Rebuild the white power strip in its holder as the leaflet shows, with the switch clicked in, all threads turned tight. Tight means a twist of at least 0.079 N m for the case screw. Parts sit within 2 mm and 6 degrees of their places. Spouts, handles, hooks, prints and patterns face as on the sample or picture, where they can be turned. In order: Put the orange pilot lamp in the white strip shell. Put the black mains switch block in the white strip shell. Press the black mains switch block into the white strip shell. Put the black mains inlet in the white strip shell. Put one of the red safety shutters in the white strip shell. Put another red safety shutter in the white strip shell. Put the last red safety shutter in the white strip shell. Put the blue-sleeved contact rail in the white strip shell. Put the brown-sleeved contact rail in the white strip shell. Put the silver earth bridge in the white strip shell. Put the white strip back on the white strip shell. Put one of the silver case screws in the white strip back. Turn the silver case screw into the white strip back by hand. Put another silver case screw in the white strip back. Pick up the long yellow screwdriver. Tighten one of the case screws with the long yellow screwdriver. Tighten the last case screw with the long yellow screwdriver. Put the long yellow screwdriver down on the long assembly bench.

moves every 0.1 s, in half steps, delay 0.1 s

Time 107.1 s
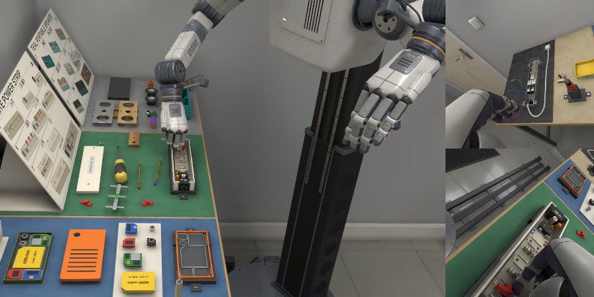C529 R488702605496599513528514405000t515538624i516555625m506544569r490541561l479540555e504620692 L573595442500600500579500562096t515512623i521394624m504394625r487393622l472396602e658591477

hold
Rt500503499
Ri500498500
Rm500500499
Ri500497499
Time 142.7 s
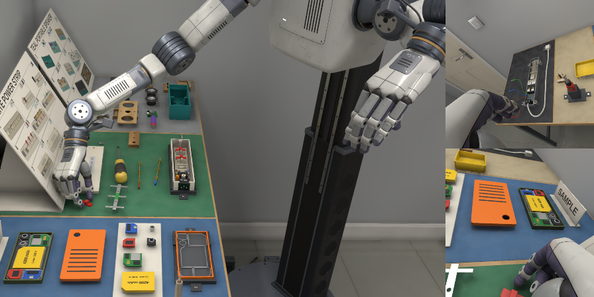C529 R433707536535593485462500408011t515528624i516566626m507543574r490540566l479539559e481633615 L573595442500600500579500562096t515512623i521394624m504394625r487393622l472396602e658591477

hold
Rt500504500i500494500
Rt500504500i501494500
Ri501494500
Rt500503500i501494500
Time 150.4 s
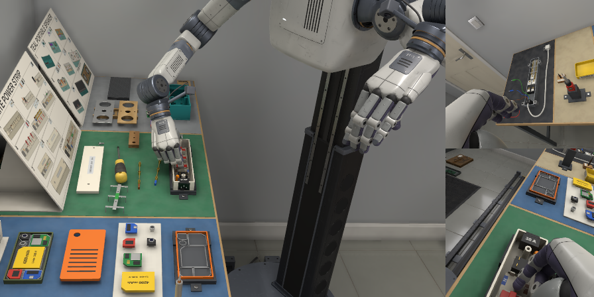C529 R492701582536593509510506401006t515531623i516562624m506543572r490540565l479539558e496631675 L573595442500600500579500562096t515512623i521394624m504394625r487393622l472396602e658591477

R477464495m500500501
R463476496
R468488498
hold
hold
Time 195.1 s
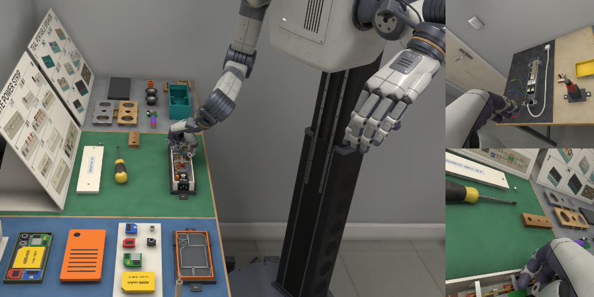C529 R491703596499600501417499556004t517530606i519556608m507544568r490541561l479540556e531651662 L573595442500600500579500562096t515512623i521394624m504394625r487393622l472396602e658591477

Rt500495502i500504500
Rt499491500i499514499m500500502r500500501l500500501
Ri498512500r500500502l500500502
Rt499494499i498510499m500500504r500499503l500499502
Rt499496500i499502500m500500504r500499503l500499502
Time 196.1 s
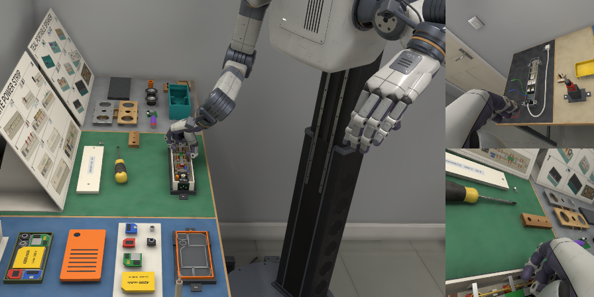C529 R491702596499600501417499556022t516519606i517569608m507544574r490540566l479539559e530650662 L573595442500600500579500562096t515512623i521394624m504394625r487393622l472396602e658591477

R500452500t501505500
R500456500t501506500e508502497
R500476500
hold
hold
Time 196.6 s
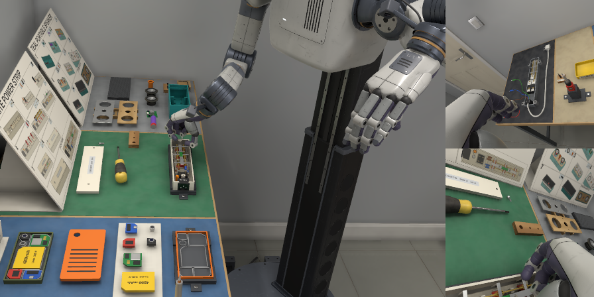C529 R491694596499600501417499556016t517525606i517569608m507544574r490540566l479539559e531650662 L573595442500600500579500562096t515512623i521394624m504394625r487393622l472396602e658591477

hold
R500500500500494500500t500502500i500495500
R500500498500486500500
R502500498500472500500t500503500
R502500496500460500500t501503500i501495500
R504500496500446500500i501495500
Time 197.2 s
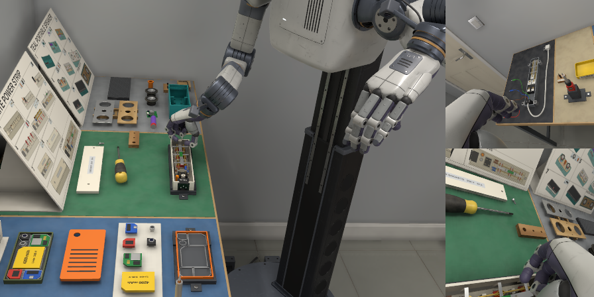C529 R491695595499600501413499549012t517527606i518564608m507544574r490540566l479539559e530649664 L573595442500600500579500562096t515512623i521394624m504394625r487393622l472396602e658591477

R503500494500438500500t500503500
R503500494500434498500t500503500i501495500e445456561
R503500494500434498500t499504500i500495500
R501500494498434500500t500504500i500495500
R504500496498436500500t500504500i500495500
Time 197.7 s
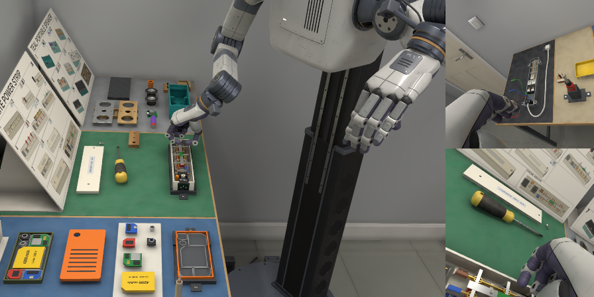C529 R492695594499600501400499496002t517533607i519556608m507544574r490540566l479539559e516638679 L573595442500600500579500562096t515512623i521394624m504394625r487393622l472396602e658591477

R504500496500434498500t500503500i500495500
R503498494500434498500t500503500e434440536
R503500494500434498500t500503500i500498500
R501500494498436500500t500504500
R503500494500436500500t500504500
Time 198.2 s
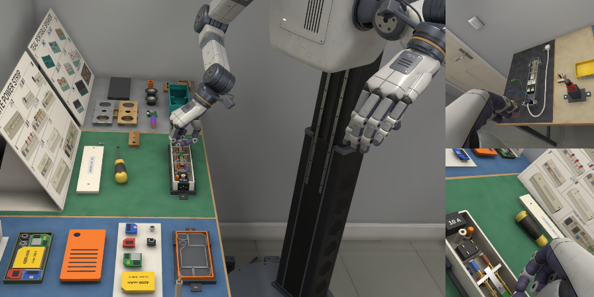C529 R493695592499600501417500444000t517537607i519551608m507544574r490540566l479539559e502624687 L573595442500600500579500562096t515512623i521394624m504394625r487393622l472396602e658591477

R503500494500436500500t500505500
R503498494500434498500t500501499i500498499
R501500494500434498500t501502498i501497498m500500499r500500499l500500499
R501500494500434498500m500500497r500500497l500500498
R501500494500434498500l500500497
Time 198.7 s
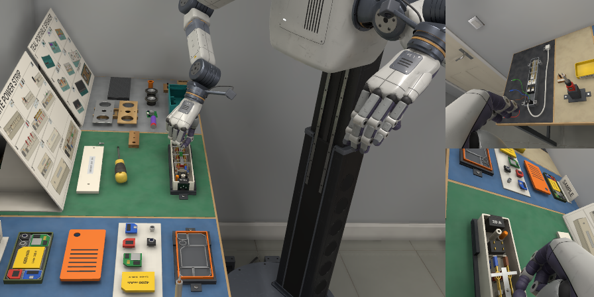C529 R493695591499600500459500409000t518540607i519551608m507543573r490540565l479539559e489612688 L573595442500600500579500562096t515512623i521394624m504394625r487393622l472396602e658591477

R503500494500438498500t500502499m500500497r500500497
R503502494500442500500m500500497r499501498l500501498
R501510494500452500500r499501498
R500520496500464500500l500501499
R502534498500480498500
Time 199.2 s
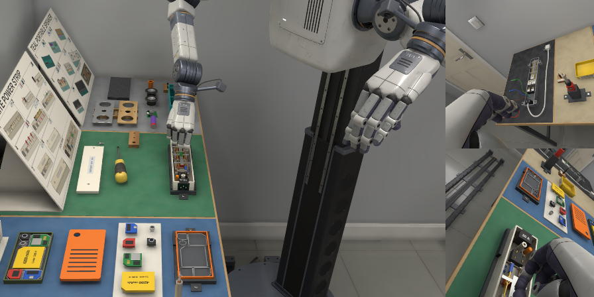C529 R494695589499600500502500400000t518540606i520551608m507544569r490541562l479540556e480606684 L573595442500600500579500562096t515512623i521394624m504394625r487393622l472396602e658591477

R502542500e492514481
R502538502500498500500
R500526502
R500512500
hold
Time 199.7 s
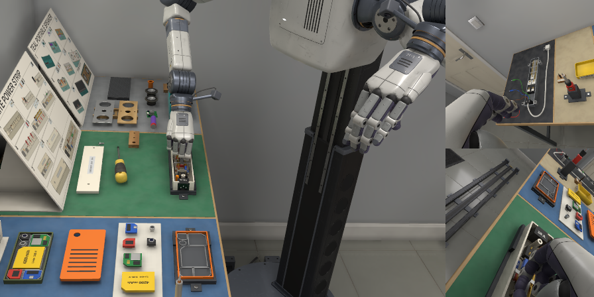C529 R494703589500600500511500401000t518540606i520551608m507544568r490541561l478540555e478609680 L573595442500600500579500562096t515512623i521394624m504394625r487393622l472396602e658591477

hold
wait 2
R500502500
Ri500498499
Rt500501499
hold
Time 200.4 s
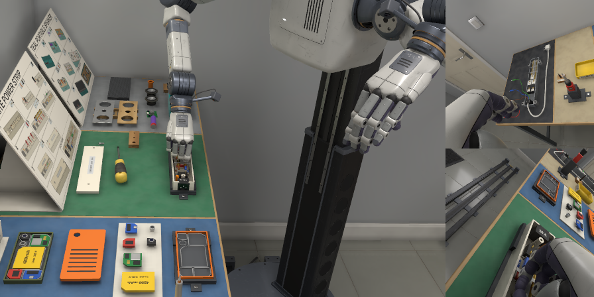C529 R494704589500600500511500401000t518540606i520551608m507544568r490541561l478540555e478609680 L573595442500600500579500562096t515512623i521394624m504394625r487393622l472396602e658591477

R500502500
hold
hold
hold
R500502500
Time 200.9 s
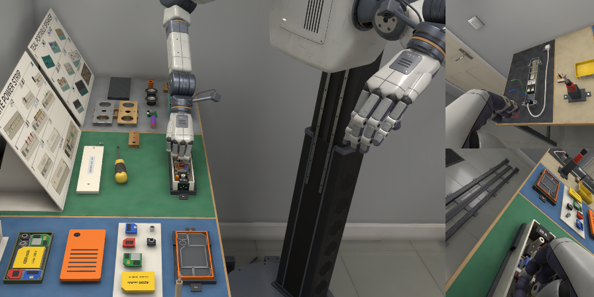C529 R494704589500600500511500401000t517539606i519551608m507544568r490541561l478540555e479609679 L573595442500600500579500562096t515512623i521394624m504394625r487393622l472396602e658591477

hold
hold
R498500500t501504498i501497498m500500499r500500499l500500499
Rt500503499i500498499r500501498
hold
Rl501500499
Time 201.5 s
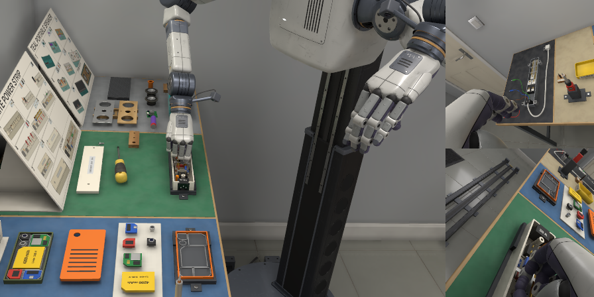C529 R494704589500600500511500401000t518540606i520551607m507544568r490541560l478540555e478609679 L573595442500600500579500562096t515512623i521394624m504394625r487393622l472396602e658591477

hold
hold
R500490500
R500476500
R496458500
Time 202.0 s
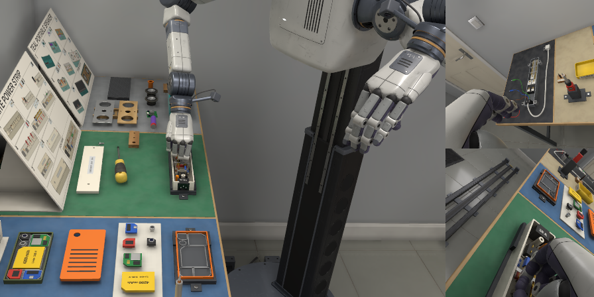C529 R494704589500600500511500401000t517540606i519551608m507544567r490542559l479540554e478609680 L573595442500600500579500562096t515512623i521394624m504394625r487393622l472396602e658591477

R488450503t501504498i501497498m500501499
R461460511i501496498m500501498r500500499l500500499
R436478518t501505498m500501498r500501498l500501498
R424492519t501505497i501495497m500500497r500501498
R437498515t501506497i501495497r500501498
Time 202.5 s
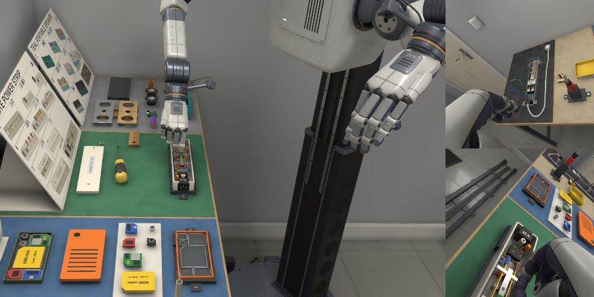C529 R488695591500600500511500401000t517540606i520550608m507545566r490542558l478541553e476600682 L573595442500600500579500562096t515512623i521394624m504394625r487393622l472396602e658591477

R465500510t500504498i500496498m500500497r500501498l500501498
Rt500502499i499498499m500500499r500500499l500500499
Rt500501499i499499499m500500502r500499501l501499501
R500500500m500500504r500499503l501499503
Rr500499503l501499503
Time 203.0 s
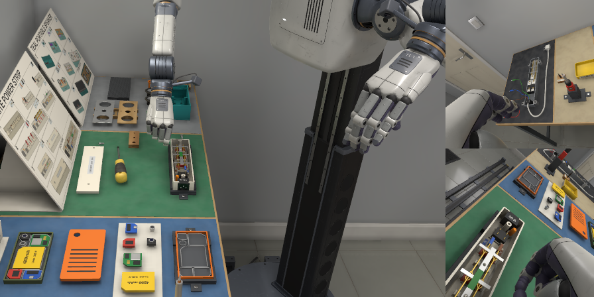C529 R479694593500600500511500401000t517540606i519551608m507544563r490543556l478541551e473596681 L573595442500600500579500562096t515512623i521394624m504394625r487393622l472396602e658591477

Rm500500503
R496500498500502500500t500499501i500501501r500499502
R490500497500508500500t499487508i498514508m499500502l500500502
R479500492500520500500t497475512i496530512m499500502r500500502
R462502488500534500500t497472511i497531509r500500502l501498503
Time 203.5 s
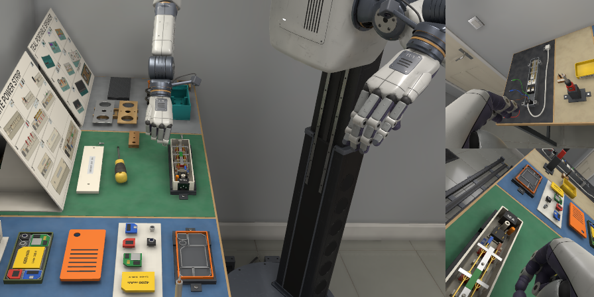C529 R478694593500600500508500400002t517534610i518558612m506544568r490541561l479540555e474597682 L573595442500600500579500562096t515512623i521394624m504394625r487393622l472396602e658591477

R448502484500548500500t497478506i498524505m500500505r500500502l501498503
R435502481500558500500m500499505r500500502
R429500480498564500500t499495501r500500502l500500502
R427500478498566500500i499500500r500500502
R425502481500568500500i500499500r500500502
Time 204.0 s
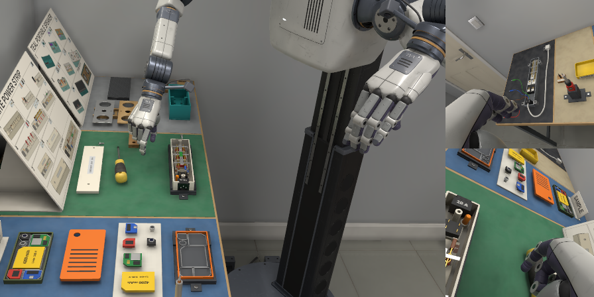C529 R464695588500600500465500406043t513507619i515587620m506543574r490541564l479538559e479606682 L573595442500600500579500562096t515512623i521394624m504394625r487393622l472396602e658591477

R427502478500566500500
R427502478500566502500t502500500r500499501
R427500476500566502500r500499501e507554459
R427502478500568500500e504554449
R427500476500566500500e501552441
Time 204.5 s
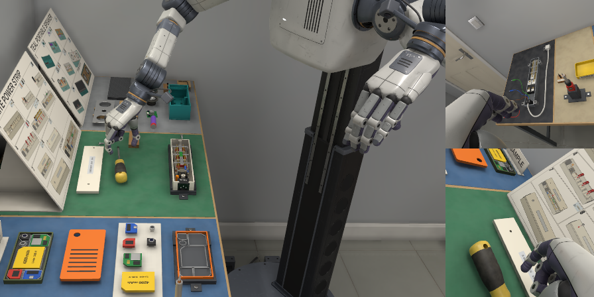C529 R446695583500600500421500439043t515507620i515587620m506543574r490540566l479539559e481619674 L573595442500600500579500562096t515512623i521394624m504394625r487393622l472396602e658591477

R433502480500562500500e503552437
R437500479500556502500e501544436
R452502485502544502500
R467500490502532502500
R483500496500518500500
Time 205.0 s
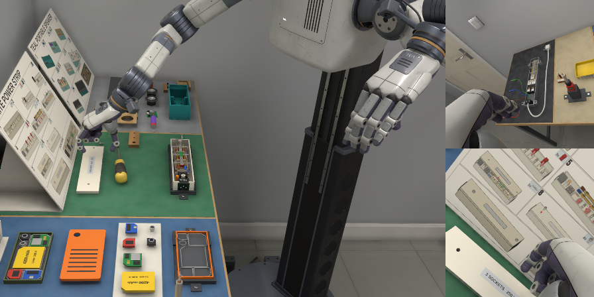C529 R431696579500600500402500481043t515507620i515587620m506543574r490540566l479539559e481628661 L573595442500600500579500562096t515512623i521394624m504394625r487393622l472396602e658591478

R492500497
hold
hold
hold
R495510495502500500500
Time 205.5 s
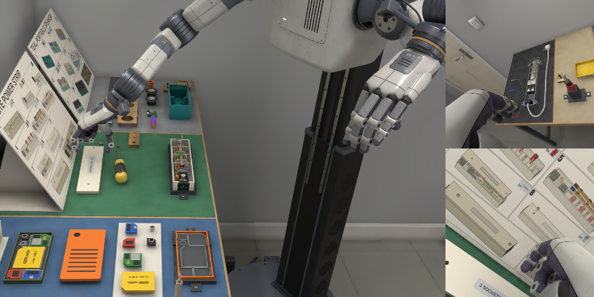C529 R430696578500600499401500486043t515507620i515587620m506543574r490540566l479539559e481629660 L573595442500600500579500562096t515512623i521394624m504394625r487393622l472396602e658591478

R493522491502502500500
R493542491
R498554496
R500554500
R500544500
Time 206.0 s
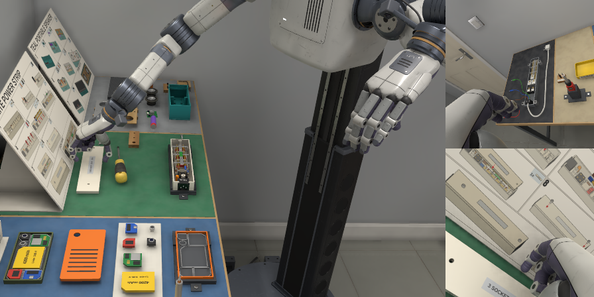C529 R429704577500600500401500487043t515507620i515587620m506543574r490540566l479539559e483631656 L573595442500600500579500562096t515512623i521394624m504394625r487393622l472396602e658591478

R500532500
R500524500
R500512500
R500512502t501503497i500496494
Rt501505492i500495492
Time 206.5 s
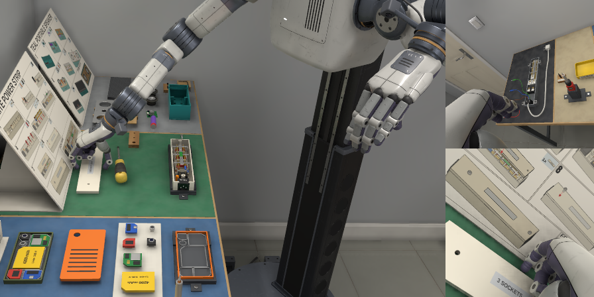C529 R429709577500600500401500487042t514507619i515586619m506543574r490540566l479539559e484634653 L573595442500600500579500562096t515512623i521394624m504394625r487393622l472396602e658591478

hold
Rt501505492i501496492
Rt500502500i500498500
Rt500507502i500492500m500500498r500500498l500501499
Rt500512502i501487501m500500497r500500497l501500497
